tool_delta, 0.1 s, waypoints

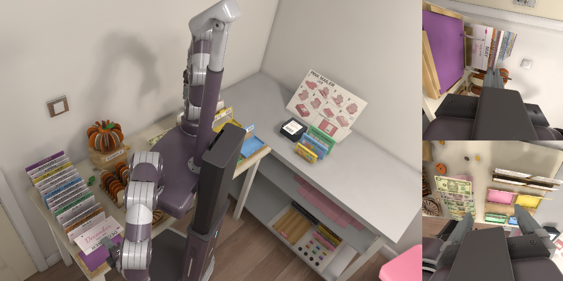R 39 1062 1365, 0 100 0, 44 1 90, 94. L -250 1282 644, -69 20 69, -14 -98 15, 3. Base. Camera 1434, 9 71 70, 99 -13 0

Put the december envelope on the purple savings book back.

R500500500499500501500 L503488489501499499497 B500500500
